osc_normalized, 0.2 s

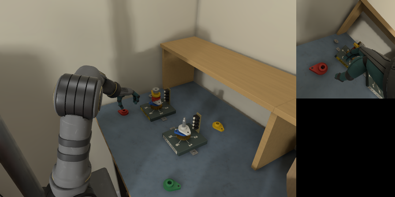R 351 363 73, 10 12 -99, 99 6 11, 51, tips 13 8 105, 20 71 105, 6 71 105. Base. Camera 125 -338 584, 35 76 -55, 89 -44 -4

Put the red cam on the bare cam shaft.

[-0.053, 0.120, -0.111, -0.101, 0.054, 0.261, -0.25, 0.000, 0.000, 0.000, 0.000, 0.000, 0.000, 0.000, 0.000, 0.000, 0.000, 0.000, 0.000]
